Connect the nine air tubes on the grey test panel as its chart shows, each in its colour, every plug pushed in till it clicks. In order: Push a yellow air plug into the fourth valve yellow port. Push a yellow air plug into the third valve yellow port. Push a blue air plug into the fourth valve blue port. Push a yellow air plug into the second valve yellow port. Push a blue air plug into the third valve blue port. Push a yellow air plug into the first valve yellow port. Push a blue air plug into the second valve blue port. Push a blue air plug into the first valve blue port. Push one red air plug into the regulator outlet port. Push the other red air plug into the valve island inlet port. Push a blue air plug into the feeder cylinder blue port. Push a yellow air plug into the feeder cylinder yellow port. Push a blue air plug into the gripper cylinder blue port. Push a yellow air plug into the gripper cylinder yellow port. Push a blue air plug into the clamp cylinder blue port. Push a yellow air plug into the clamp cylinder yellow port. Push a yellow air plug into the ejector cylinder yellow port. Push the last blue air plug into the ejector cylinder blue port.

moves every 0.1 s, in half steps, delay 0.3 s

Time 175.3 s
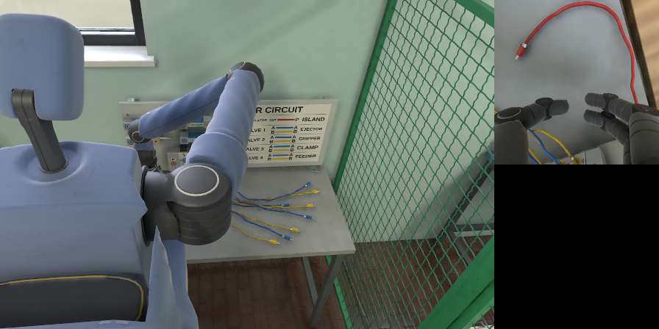C543 R424798517507599513411500546023t500476659i515522660m485522660e508654510

R543526426497534499500
R542526428499532498500
R538522436500530500500e527530487
R527516450500522500500
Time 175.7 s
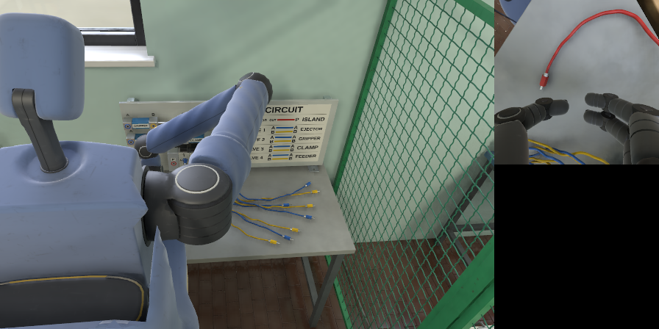C543 R435804500509599511428499569023t500476659i515522660m485522660e516661508

R518508466499514498500
R508502484499508498500
hold
hold
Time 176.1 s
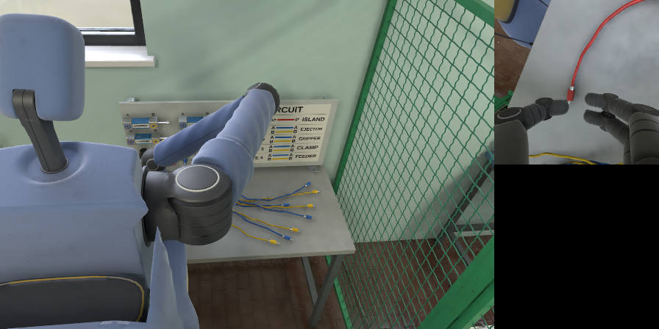C543 R444810486511599508445499583023t500476659i515522660m485522660e522668506

hold
R497510497
R495524498500502500500
R495532498
